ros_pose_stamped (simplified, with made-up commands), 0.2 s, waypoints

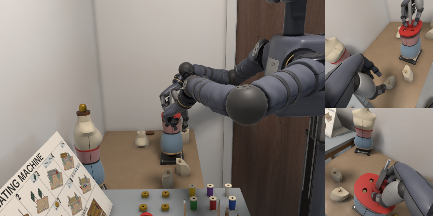R 493 -238 240, -10 40 -91, 98 21 -2, 10, tips 15 28 125, 15 63 125, 7 45 65, -10 42 57, -21 41 52. L 460 41 262, -15 -21 -97, -82 57 0, 10, tips 14 -29 124, 15 -66 126, 6 -44 74, -10 -40 66, -21 -39 60. Base. Camera 488 1152 680, 3 -96 -29, -100 -2 -3
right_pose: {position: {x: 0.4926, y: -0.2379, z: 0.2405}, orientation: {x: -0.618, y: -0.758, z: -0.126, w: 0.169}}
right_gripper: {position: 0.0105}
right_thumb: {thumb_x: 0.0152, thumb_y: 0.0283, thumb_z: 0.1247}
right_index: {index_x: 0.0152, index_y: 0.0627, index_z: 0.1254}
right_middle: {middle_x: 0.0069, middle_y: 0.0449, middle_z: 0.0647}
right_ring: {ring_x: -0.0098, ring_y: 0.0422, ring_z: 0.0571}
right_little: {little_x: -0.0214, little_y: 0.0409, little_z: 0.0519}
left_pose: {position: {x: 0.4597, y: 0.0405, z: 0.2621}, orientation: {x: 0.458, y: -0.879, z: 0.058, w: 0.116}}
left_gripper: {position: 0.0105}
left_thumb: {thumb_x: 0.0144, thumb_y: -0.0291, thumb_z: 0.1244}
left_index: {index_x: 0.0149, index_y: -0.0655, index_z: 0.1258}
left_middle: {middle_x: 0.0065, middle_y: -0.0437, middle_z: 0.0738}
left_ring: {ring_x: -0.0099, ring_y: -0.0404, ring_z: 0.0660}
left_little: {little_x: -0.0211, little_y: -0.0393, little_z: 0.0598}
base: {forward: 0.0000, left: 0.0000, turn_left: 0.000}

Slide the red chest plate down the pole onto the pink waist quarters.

right_pose: {position: {x: 0.4928, y: -0.2380, z: 0.2303}, orientation: {x: -0.618, y: -0.758, z: -0.126, w: 0.168}}
right_gripper: {position: 0.0000}
right_thumb: {thumb_x: 0.0156, thumb_y: 0.0358, thumb_z: 0.1227}
right_index: {index_x: 0.0162, index_y: 0.0551, index_z: 0.1232}
right_middle: {middle_x: 0.0069, middle_y: 0.0449, middle_z: 0.0649}
right_ring: {ring_x: -0.0100, ring_y: 0.0422, ring_z: 0.0570}
right_little: {little_x: -0.0211, little_y: 0.0408, little_z: 0.0519}
left_pose: {position: {x: 0.4597, y: 0.0406, z: 0.2621}, orientation: {x: 0.458, y: -0.879, z: 0.058, w: 0.116}}
left_gripper: {position: 0.0104}
left_thumb: {thumb_x: 0.0145, thumb_y: -0.0294, thumb_z: 0.1244}
left_index: {index_x: 0.0147, index_y: -0.0652, index_z: 0.1257}
left_middle: {middle_x: 0.0063, middle_y: -0.0440, middle_z: 0.0737}
left_ring: {ring_x: -0.0099, ring_y: -0.0405, ring_z: 0.0658}
left_little: {little_x: -0.0217, little_y: -0.0391, little_z: 0.0591}
